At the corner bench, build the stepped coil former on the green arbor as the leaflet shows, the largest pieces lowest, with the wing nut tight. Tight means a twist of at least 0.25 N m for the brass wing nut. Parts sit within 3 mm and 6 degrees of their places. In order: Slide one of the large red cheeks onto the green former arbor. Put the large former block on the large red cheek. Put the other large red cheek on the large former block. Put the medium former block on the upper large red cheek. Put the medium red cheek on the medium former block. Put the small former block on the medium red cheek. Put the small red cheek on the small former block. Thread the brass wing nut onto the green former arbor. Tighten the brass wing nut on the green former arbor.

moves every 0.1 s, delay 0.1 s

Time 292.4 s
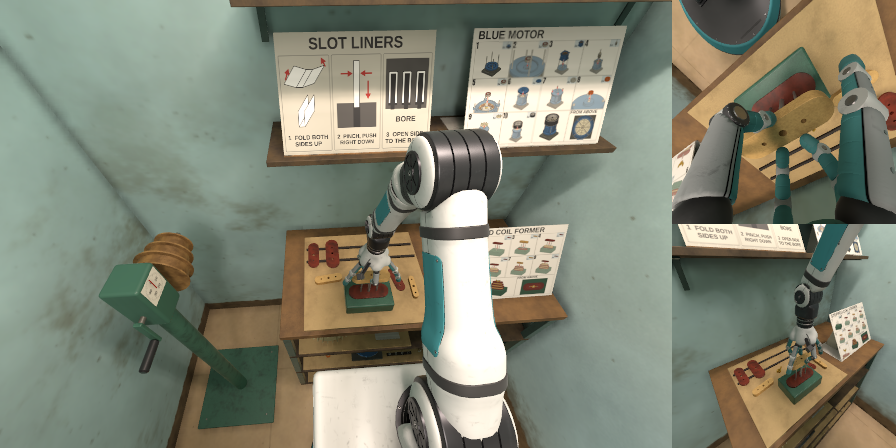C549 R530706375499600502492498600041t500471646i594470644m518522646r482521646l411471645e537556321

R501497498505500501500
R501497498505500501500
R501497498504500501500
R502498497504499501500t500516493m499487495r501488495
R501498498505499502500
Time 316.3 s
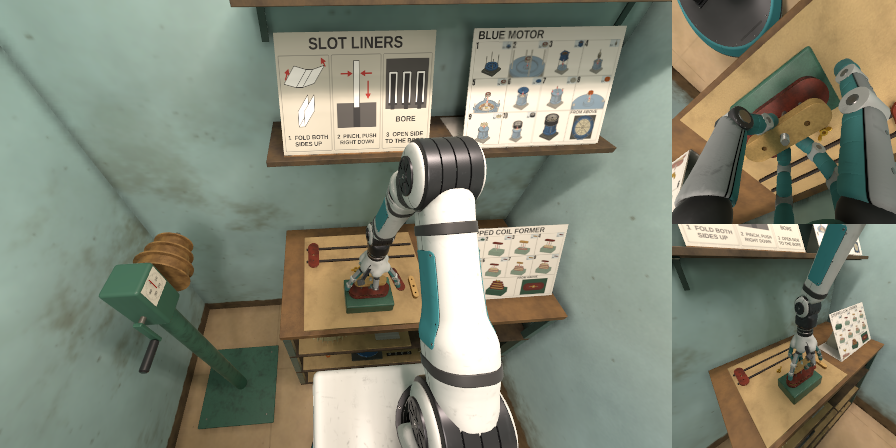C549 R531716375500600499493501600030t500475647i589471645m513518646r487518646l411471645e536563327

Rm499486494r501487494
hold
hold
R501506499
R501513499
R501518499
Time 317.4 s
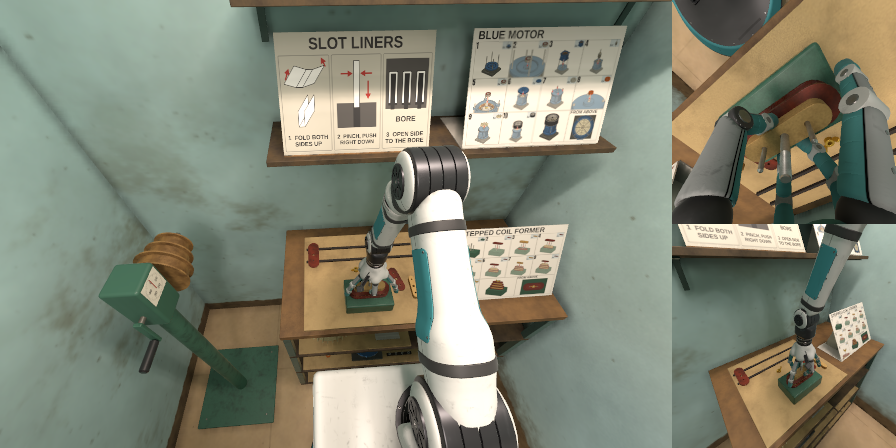C549 R531725375500600499493501600030t500475647i589471645m513517646r487518645l411471645e536570333

hold
Rt500509496m499493498r500494498
R501500499t500499500m500499500r500499500
Rm501500500r499500500
R501499498m501501500r499501500
Rt500500499
R501497499t500499500m501501500r499501500
R501487499t500495500i502500499m504504500r496504500l498500499
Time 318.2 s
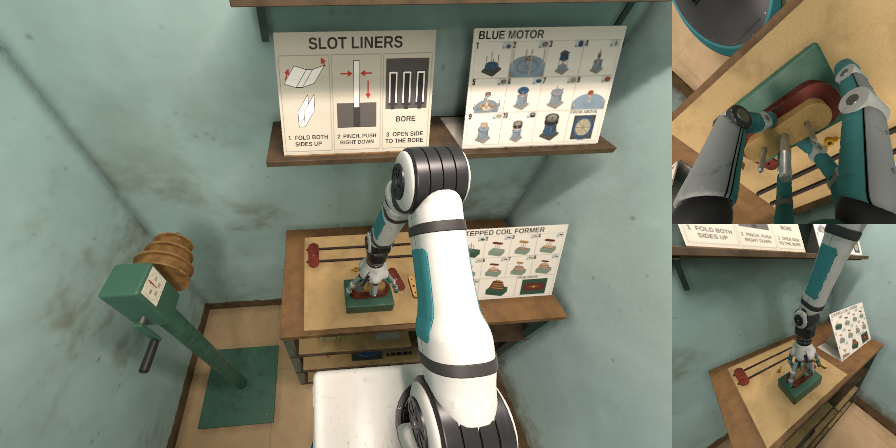C549 R531725374500600499493501600034t500473647i589471645m514519646r487519646l411471645e536569333

R501475499t500491500i512496493m507508500r493508500l488496493
R500460499t500490500i515495491m507510500r493510501l484495490
R498452502500498500500t500491500i515495490m506510500r493509501l484495489
R486456513500489500500t500495500i512496491l488496491
R473468527500479500500t500498500i509497492l491497493
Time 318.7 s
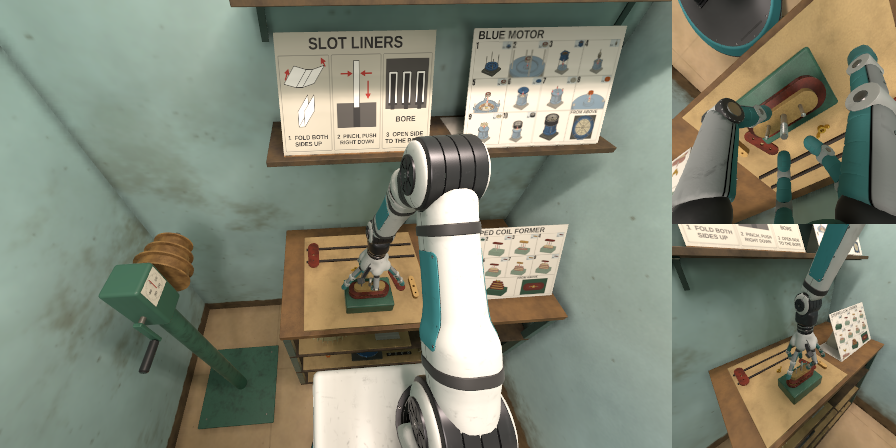C549 R530707376500600500490500600060t500461647i604466636m522530646r478530647l395466636e536557322

R462491537499473500500i506498495m501501500r499502500
R458512540499472500500i504499497l497499497
R458525539500471500500
R460529538501471501500
R461530537501471501500l497499497
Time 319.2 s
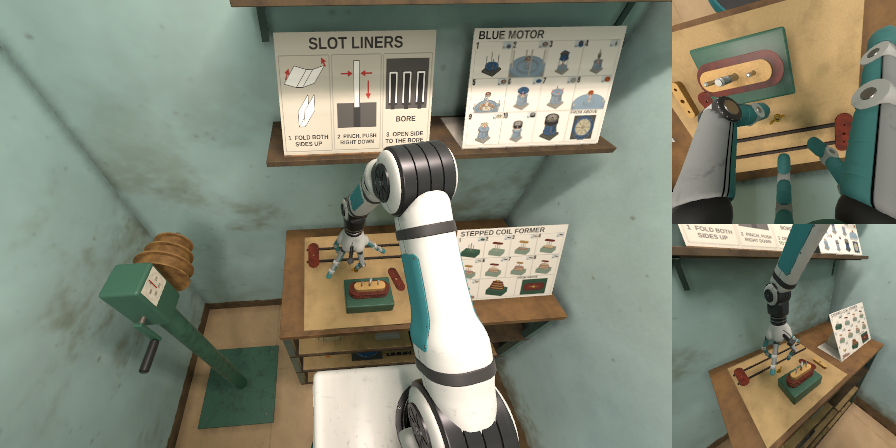C549 R509709395501600498443502582064t500460647i613463629m523532646r477532647l390464632e525572332

R461530537501471501500
R460531537501471501500
R461531537501471501500
R465528533501473501500
R470524529501474501500
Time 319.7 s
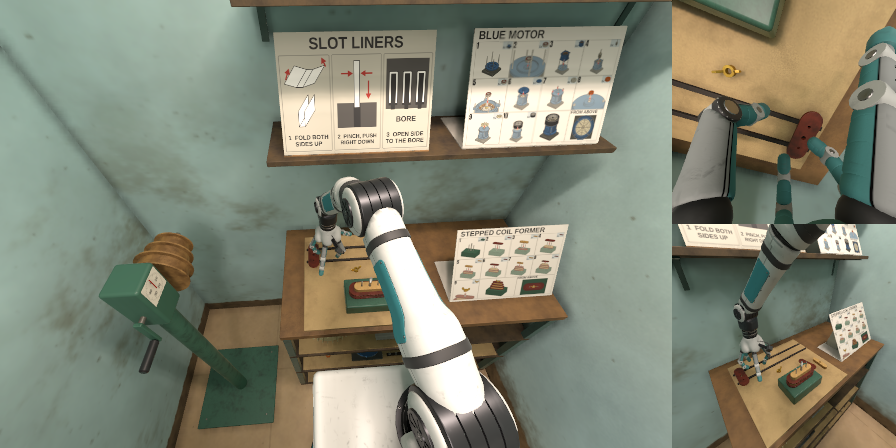C549 R488726415501600498409501541064t500460647i613464630m523532646r476532647l388464630e514602342

R475519524502474501500
R481515520502473501500
R488509512501480501500
R496504504501491501500
hold
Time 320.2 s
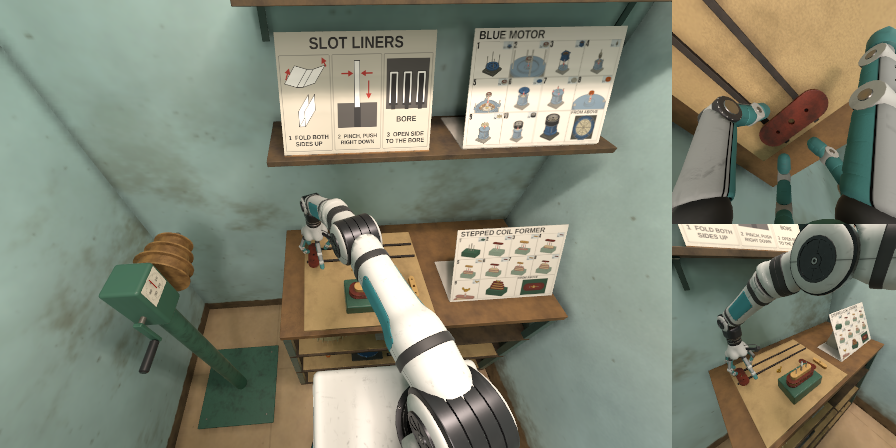C549 R478734426501600499400501502064t500460647i613464630m523532646r476532647l388464630e511621343

hold
R496505496500498500500t500501500r501499500l499500499
R491513493500496500500l498499498
R492519493500495500500
R497520496500496500500l498499498
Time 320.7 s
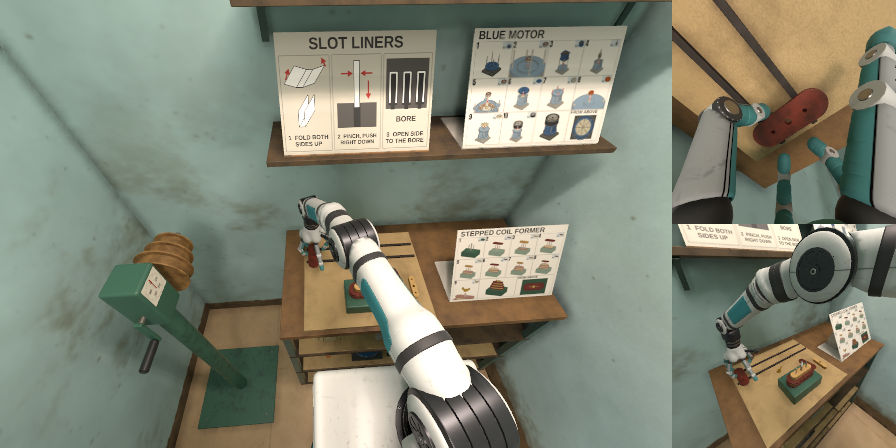C549 R475739425500600500400500496063t500461647i613464630m523532646r477532647l388464630e509626343

R500518498
R501513498
R501506499501500501500
Rm500499500
R501499498
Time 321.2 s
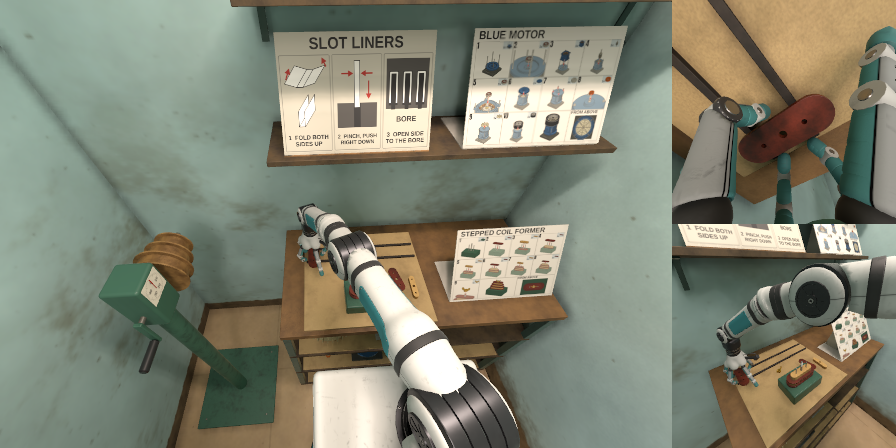C549 R474746424500600500400500493063t500461647i613464630m523532646r477531647l387463629e509633342

hold
hold
Rt500502500m500498501r501498500
Rt500505500m498496500r503496500
Rt500505500r503496500
Rt500505500m497495500r503496500
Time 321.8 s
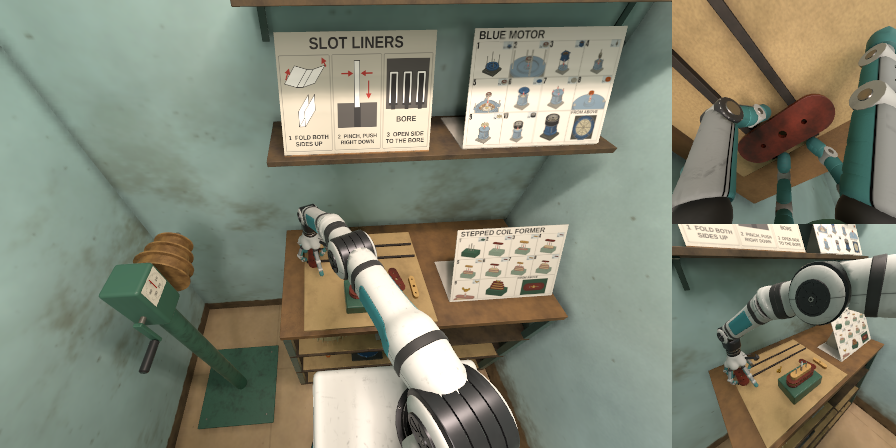C549 R474746424500600500400500493057t500464647i613464630m521531647r479529647l387463629e509633342

Rt500505500m498495500r503496500
Rt500501500m498495500r500499500
Rt500504498m499497499r502496498l501500500
Rt500512495i498500502m495492496r506491496l503501503
Rt500519491i495501505m492487493r510486493l506502505
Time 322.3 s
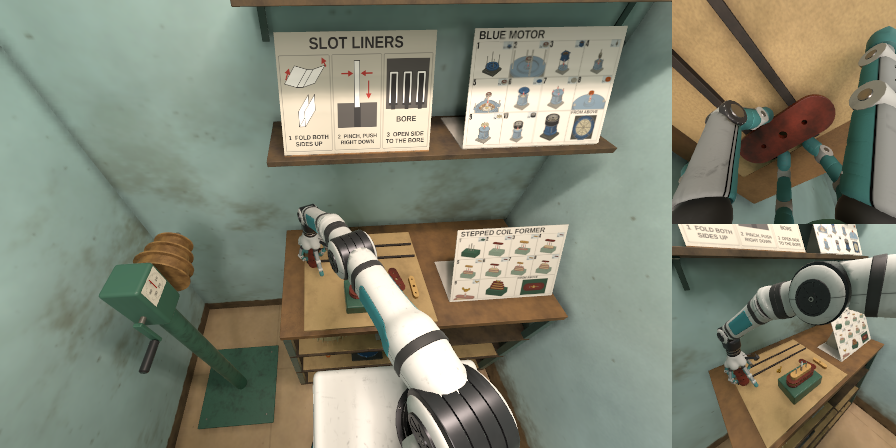C549 R474746424500600500400500493051t500466647i612464630m518527647r481527647l388463630e509633342

Rt500521491i492502507m491486493r510485493l506502505
R501497499t500520491i492503506l506502505
R502489499i494502505r508485493l506502505
R503480497500501500500i496502503l506502505
R509472492500508500500i494502504m493486494l506502504
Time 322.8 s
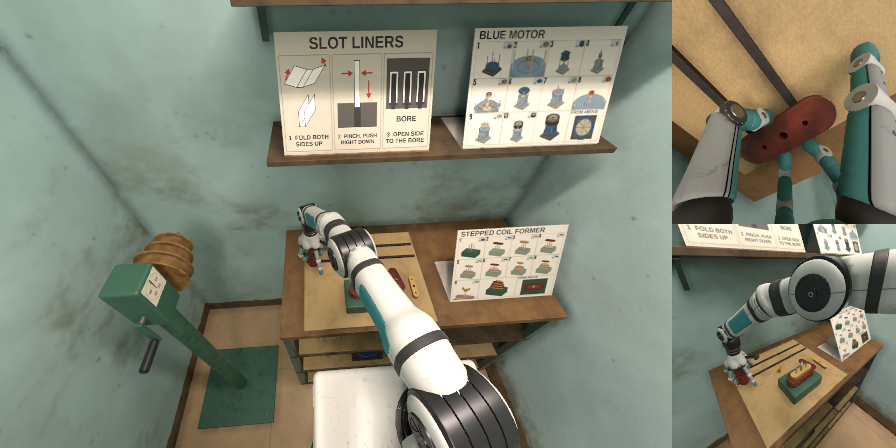C549 R474742424500600500400500494048t500468646i602467638m517526646r483526646l397466637e509628342

R516468486500516500500i496501503l506502504
R524467480500520500500i496501502r507484493l505502503
R531470474499523500500l505502503
R535471470499525500500
R537470467499526500500i497501502l504501502
